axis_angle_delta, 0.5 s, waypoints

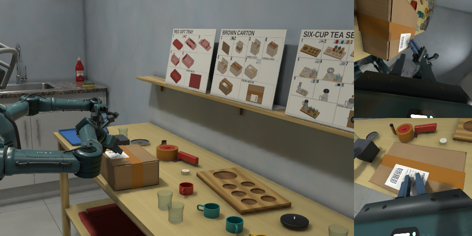R 527 155 130, 64 45 -62, 58 -81 0, 15. L 513 329 191, 9 -95 -30, 4 -30 95, 40. Base. Camera 221 -1437 616, 32 92 -21, 94 -33 1

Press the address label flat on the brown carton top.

right position: -0.3 2.3 -1.1; rotation: -0.86 0.50 -0.05 0.1
left position: -0.3 2.4 1.9; rotation: 0.99 0.12 0.03 3.1
base: 0.0 0.0 0.0
